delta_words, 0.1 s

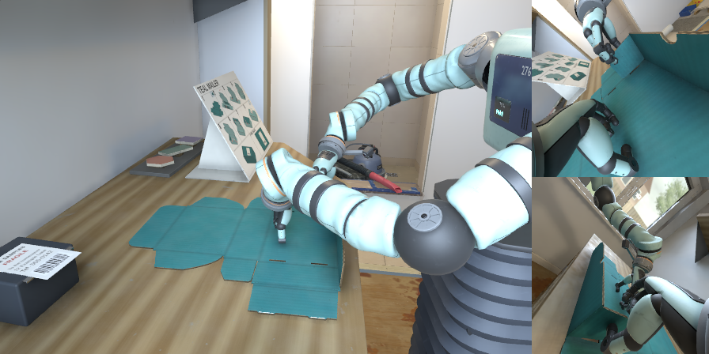R 122 367 843, -17 95 -26, -51 -31 -80, 26, tips 13 12 91, 13 66 92, 6 36 63. L 35 418 755, 0 100 -1, 3 -1 -100, 21, tips 13 -16 89, 14 -62 89, 5 -37 61. Base. Camera 416, 0 35 94, 100 0 0

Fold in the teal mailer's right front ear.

R down 1 near 22 ccw 8 close 1t500500500i500500500m500500500 L down 11 tipaway 0 open 4t500502501i499497502m500500500 B500500500
